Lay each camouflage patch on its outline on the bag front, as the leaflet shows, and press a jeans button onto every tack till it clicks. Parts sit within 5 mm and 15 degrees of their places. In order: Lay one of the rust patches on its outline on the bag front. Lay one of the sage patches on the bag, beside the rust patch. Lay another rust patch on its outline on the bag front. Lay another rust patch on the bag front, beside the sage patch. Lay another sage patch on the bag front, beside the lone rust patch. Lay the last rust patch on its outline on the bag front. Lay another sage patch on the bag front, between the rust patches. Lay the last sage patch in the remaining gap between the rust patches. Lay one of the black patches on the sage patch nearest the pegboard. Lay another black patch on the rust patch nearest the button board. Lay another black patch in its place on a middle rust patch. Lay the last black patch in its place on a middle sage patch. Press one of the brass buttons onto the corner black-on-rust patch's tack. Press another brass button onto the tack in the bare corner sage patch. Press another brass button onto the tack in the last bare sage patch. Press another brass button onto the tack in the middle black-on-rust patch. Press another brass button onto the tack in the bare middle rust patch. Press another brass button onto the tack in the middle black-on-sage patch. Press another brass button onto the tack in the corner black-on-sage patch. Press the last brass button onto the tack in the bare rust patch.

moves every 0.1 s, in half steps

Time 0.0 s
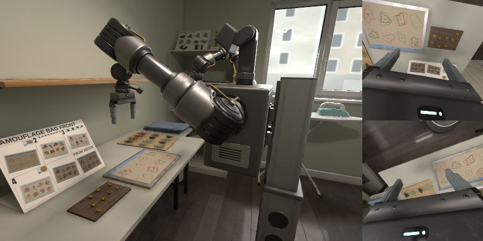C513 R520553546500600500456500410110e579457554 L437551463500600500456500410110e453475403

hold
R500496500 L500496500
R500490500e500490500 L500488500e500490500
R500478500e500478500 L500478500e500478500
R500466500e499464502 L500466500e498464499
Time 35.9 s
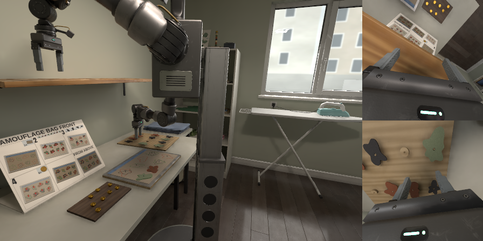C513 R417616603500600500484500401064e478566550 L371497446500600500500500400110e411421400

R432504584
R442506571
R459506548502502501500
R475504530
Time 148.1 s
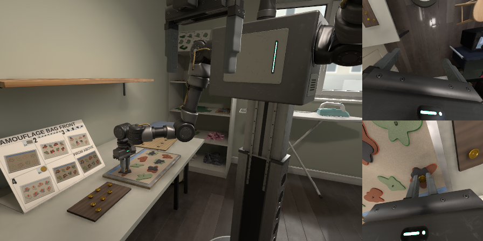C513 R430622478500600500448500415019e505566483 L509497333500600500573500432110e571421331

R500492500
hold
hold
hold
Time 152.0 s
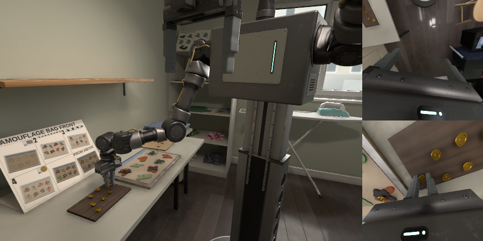C513 R421626449500600500448500415019e493561467 L509497333500600500573500432110e571421331

hold
R500496500
R500484500
R503470503
R519452512
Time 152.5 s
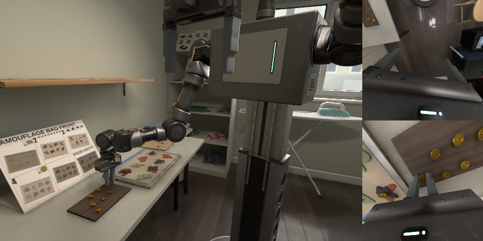C513 R421622449500600500448500415019e493561468 L509497333500600500573500432110e571421331

R541446522
R572460538
R594482550
R609498557
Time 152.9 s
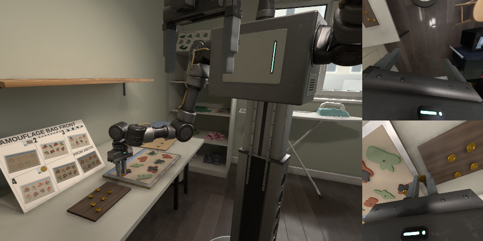C513 R435615457499600500448499415019e502565482 L509497333500600500573500432110e571421331

R609502557
R599506552
R585508545
R559508532
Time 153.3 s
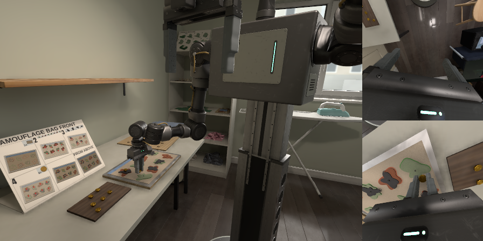C513 R453616466499600500448499415019e520567494 L509497333500600500573500432110e571421331

R538506521e528498525
R518504509e510498515
Re502498509
hold
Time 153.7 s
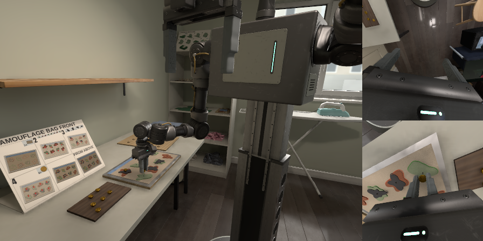C513 R457617468500600500448500415019e524567497 L509497333500600500573500432110e571421331

hold
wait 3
R500512500
R500522500
R500528500
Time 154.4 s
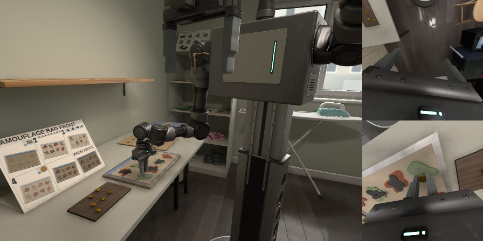C513 R457619468500600500448500415019e525567495 L509497333500600500573500432110e571421331

R500526500
R500524500
R500522500
R502516501
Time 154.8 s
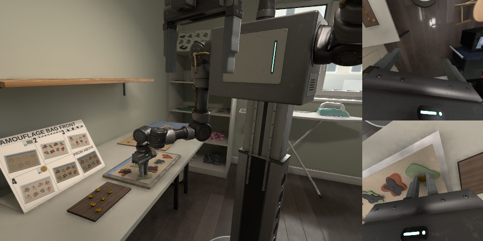C513 R456623468500600500448500415019e526567491 L509497333500600500573500432110e571421331

hold
R502502501
R502492501
R502490501501502498500
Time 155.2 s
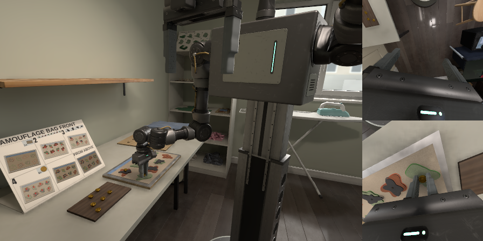C513 R456623468500600500448500415019e526568491 L509497333500600500573500432110e571421331

hold
hold
hold
hold
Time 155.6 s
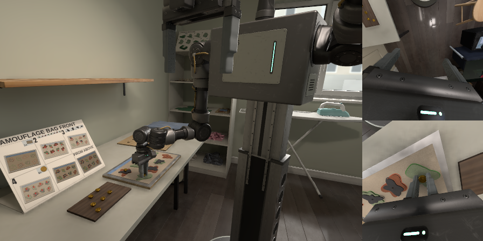C513 R456623468500600500447500415019e526568492 L508497333500600500573500432110e571421331

R502490501500500500511
hold
hold
hold
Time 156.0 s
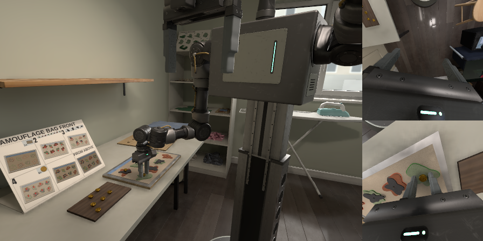C513 R457622468500600500447500415030e526567493 L509497333500600500573500432110e571421331

R498494499
R498482499
R492472493500502500500
R481468480500506500500
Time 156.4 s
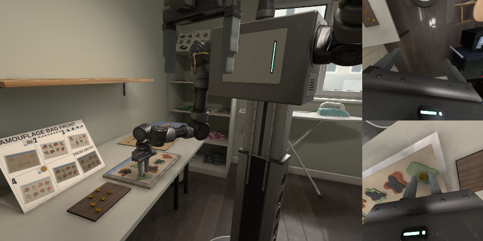C513 R456619468500600500447500415030e524567496 L509497333500600500573500431110e571421331

R462474460500516500500
R445486440500526500500
R433496424500532500500
R427500421500534500500
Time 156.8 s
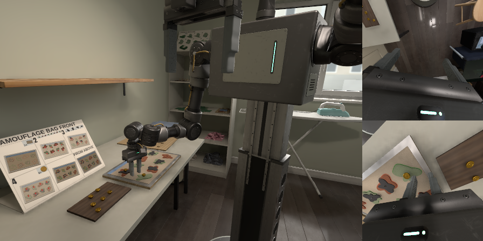C513 R447616457500600500435500424030e511566491 L509497333500600500573500432110e571421331

R425500420500532500500
R427502422500526500500
R432506426498518501500
R444510436
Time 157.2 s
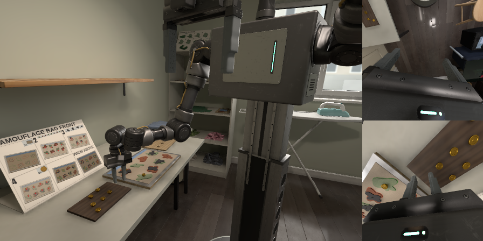C513 R432617442500600500422501437030e497563475 L509497333500600500573500432110e571421331

R458510450
R472508469500500500500
R484504483
hold
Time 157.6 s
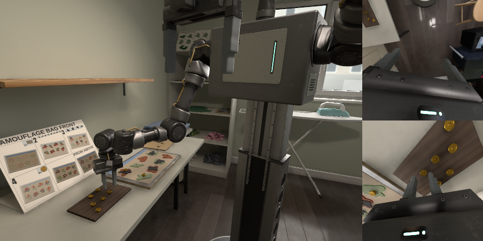C513 R426619435501600500422501438030e492560465 L509497333500600500573500432110e571421331

hold
hold
hold
hold
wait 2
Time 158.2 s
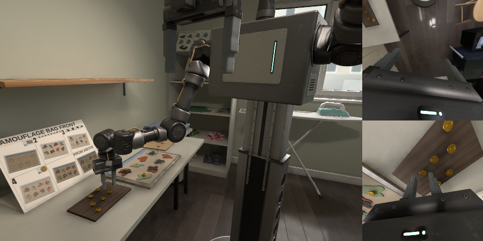C513 R426618435500600500422500438030e492560465 L509497333500600500573500432110e571421331

R500516500
R501532498
R501540498
R501534498
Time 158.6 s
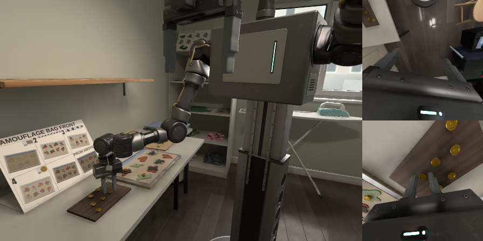C513 R426624435501600500422500438030e494560461 L509497333500600500573500432110e571421331

R500520500
R500508500
hold
R502500501500500500470
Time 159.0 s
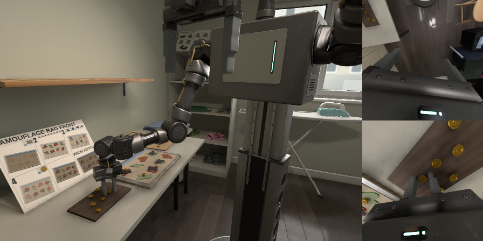C513 R426626435500600500422500438030e494560460 L509497333500600500573500432110e571421331

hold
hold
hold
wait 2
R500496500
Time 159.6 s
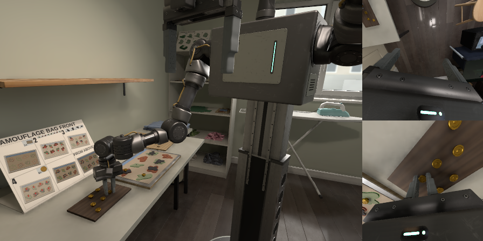C513 R426626435501600500422500438019e494560460 L509497333500600500573500432110e571421331

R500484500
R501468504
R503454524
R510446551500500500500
